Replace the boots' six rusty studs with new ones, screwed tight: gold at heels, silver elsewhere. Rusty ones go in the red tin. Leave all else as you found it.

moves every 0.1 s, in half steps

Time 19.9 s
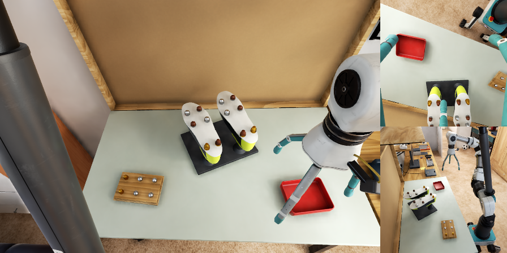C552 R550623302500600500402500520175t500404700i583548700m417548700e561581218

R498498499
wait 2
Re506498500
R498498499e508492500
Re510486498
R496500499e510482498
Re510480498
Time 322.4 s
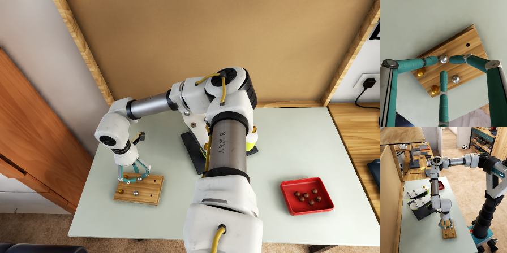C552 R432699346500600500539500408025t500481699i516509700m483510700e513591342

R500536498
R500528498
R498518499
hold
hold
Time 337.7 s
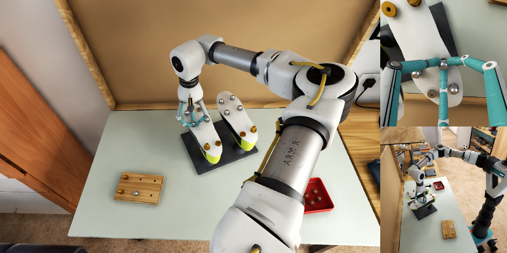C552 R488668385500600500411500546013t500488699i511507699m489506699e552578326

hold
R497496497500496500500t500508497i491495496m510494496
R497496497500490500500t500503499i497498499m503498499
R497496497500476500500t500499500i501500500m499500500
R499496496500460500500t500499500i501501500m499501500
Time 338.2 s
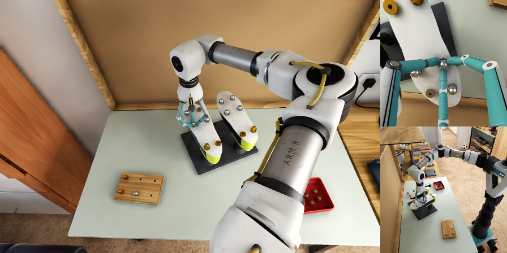C552 R488668385500600500408500540015t500486699i512507699m487506699e552578326

R499498496500424500500t500499500i502501500m499501500
R500498498500392500500t500498500i502501500m499502500
R500498498500366500500t500497500i503501500m498502500
R500498498500354500500i502501500m498502500e502508500
R500498498500348500500
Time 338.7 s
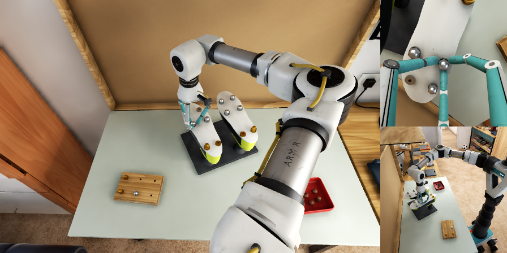C552 R488668385500600500406500466022t500482699i515509699m485509699e552579326

R497498497500348500500t500499500i501501500
R497498497500346500500t500499500e503504497
R497498497500346500500
R498496499502346500500m499500500
R500498498502348500500
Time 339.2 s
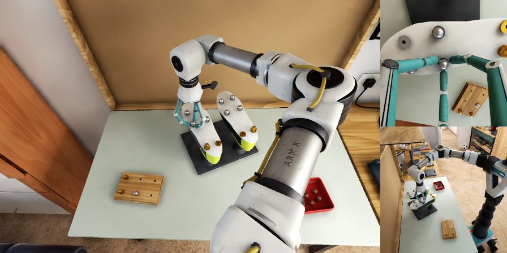C552 R487668385500600500482500402024t500481699i516509699m484509699e552580326

R500498498500348500500
R499498496500348500500e502506500
R499496496500346500500
R497496497500346500500
R500496498500346500500
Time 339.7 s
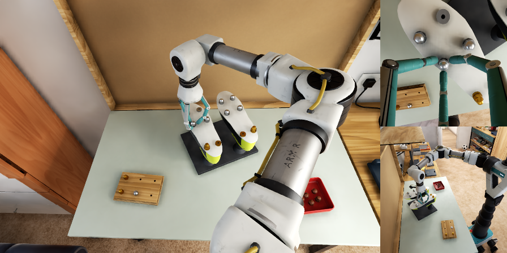C552 R488668385500600500575500434025t500481699i516509699m483509700e553581326

R500498498500346500500e500500500
R500498498500348500500
R498496499500348500500
R497496497500348500500
R497498497500346500500
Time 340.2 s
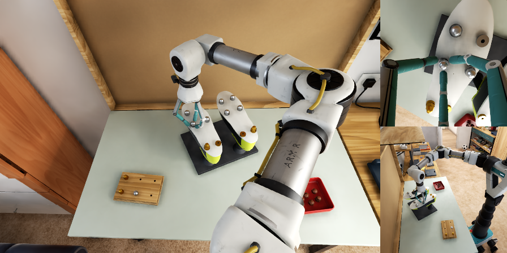C552 R488668385500600500595500530025t500481699i516509699m483509700e553581326

R499498496500346500500
R499498496500346500500e505506497
R500498498500346500500
R498496499500352500500t500502500i499499500m503499500
R498496499500378500500t500505500i497498500m505498500
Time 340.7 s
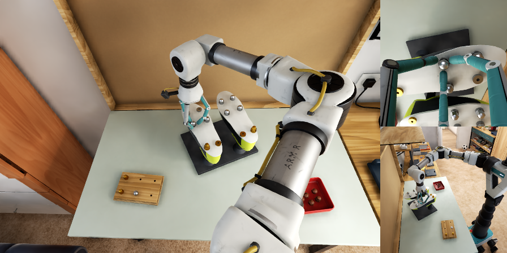C552 R488668385500600500524500597023t500482699i516509699m484509699e553582326

R497496497500408500500
R499498496500442500500t500505500i497498500m504497500
R500498498500468500500t500505500i497498501m504497500
R498498499500492500500t500501500i497498501m501500500e500498500
R498498499500514500500t500502499i498499499m503499498e500498500
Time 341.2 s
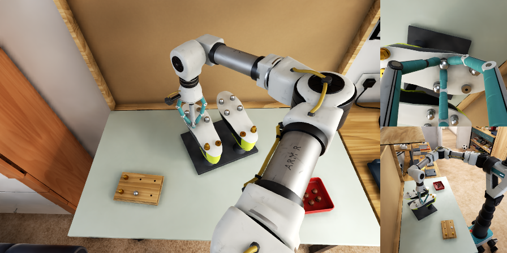C552 R488668385500600500492500600015t500486700i513507700m487507700e553582326

R498498499500556500500t500506498i493496497m508496497
R498498499500596500500t500509497i491495496m511494496
R498498499500626500500e498494500
R498498499500640500500
R498496499500646500500m509493496
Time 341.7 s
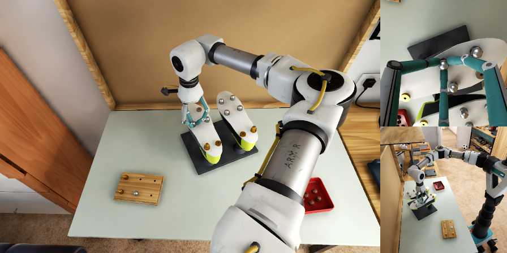C552 R488668385500600500557500582013t500487699i512506699m489507699e553581326

R500498498500648500500
R500498498500650500500t500509497i489496496m511492496
R499498496500650500500t500508497i491497496m509493496
R499498496500650500500e502500500
R499498496500650500500t500509497i490495496m511493496
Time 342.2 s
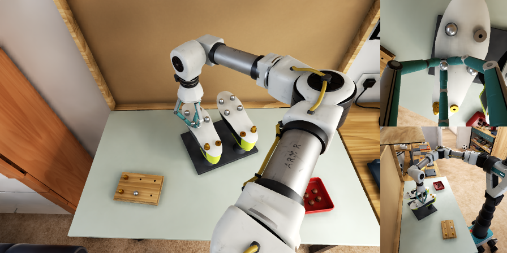C552 R488668385500600500600500496013t500488699i512507699m489507699e553581326

R500496498500648498500t500507498i491496497m509493497
R500496498500648498500
R500496498500648498500e498492500
R499498496502650500500
R499498496502650500500
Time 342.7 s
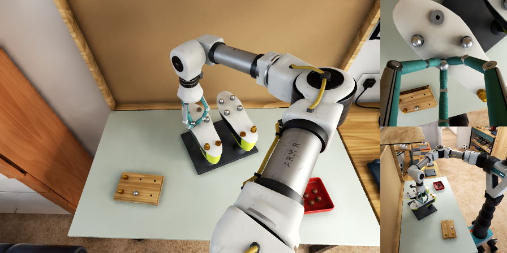C552 R488668385500600500551500414013t500487699i512506699m489506700e553580326

R499498496500650500500
R499498496500650500500
R499498496500648500500
R499498496500648500500e500494500
R499498496500648500500
